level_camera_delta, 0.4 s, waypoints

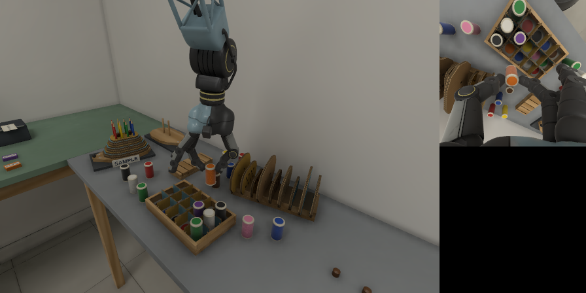R -20 333 542, -3 100 1, -99 -3 13, 25, tips 0 -27 175, 30 95 176, 0 21 178, -30 108 170. Base. Camera 477, 1 45 89, 100 -2 0

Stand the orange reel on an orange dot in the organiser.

R503507452500481501485t500506498i500500500m500492497r500501500 B500500500
